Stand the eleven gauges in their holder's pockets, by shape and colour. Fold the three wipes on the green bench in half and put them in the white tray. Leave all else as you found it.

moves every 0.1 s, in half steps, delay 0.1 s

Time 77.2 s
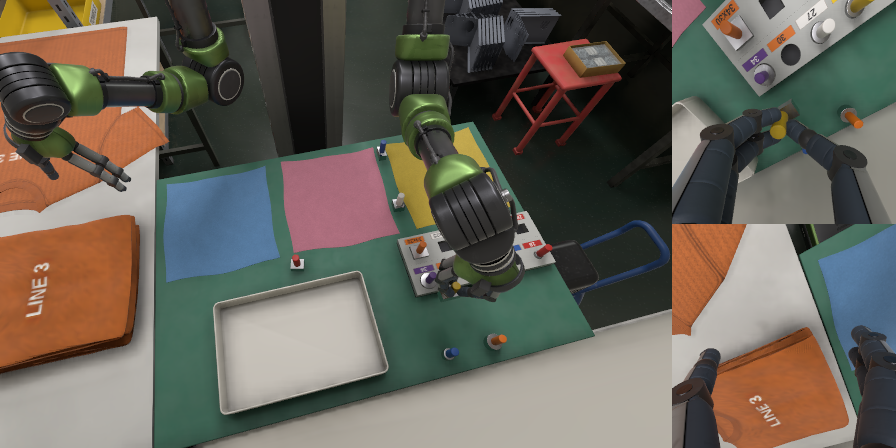C562 R374636353500600500599500487126t500425646i512574647m488574647e433624413 L555641297497600502589504455002t500509645i512489647m488491646e540609385

L552498580
L552500580504500502500
L552500580
L554498580504500502500
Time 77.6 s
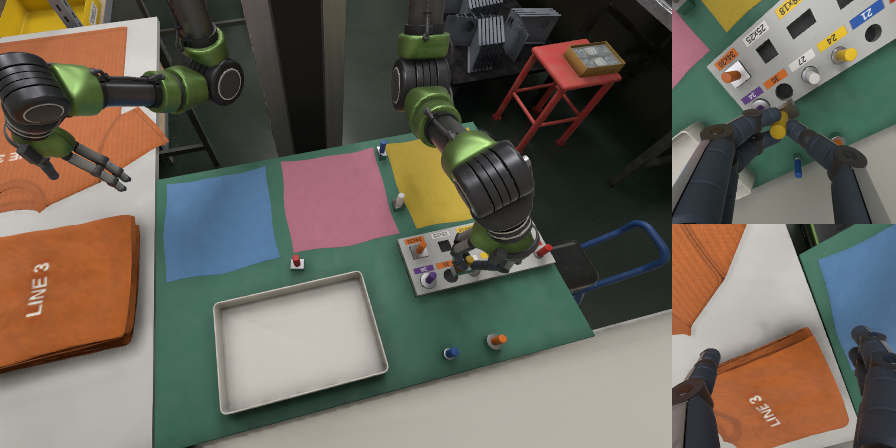C562 R374636353500600500599500487126t500425646i512574647m488574647e433624413 L564641311495600504589506455002t500509645i512489647m488491646e543616397

L554498580
L552500580504500502500t500488494i500514494m500509496
L550502578
L545516570504500500500
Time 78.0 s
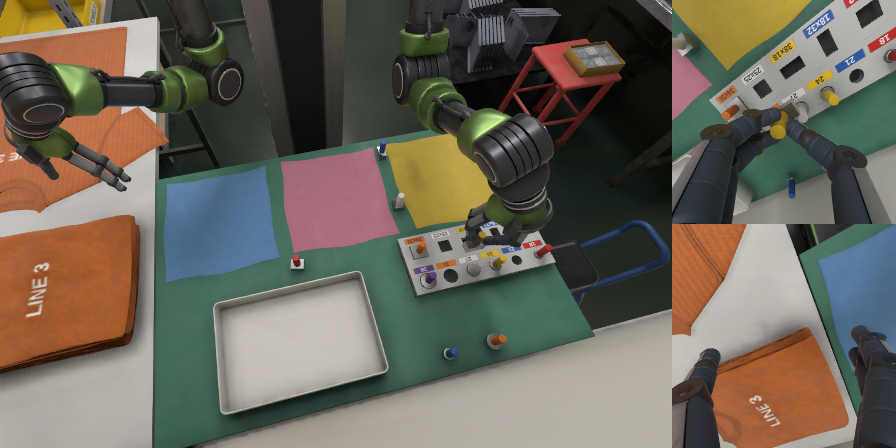C562 R375636353500600500599500487126t500425646i512574647m488574647e433624413 L572641322494600505589507455002t500509645i512489647m488491646e545618404

L537530559
L525546542
L516554525
L507554511
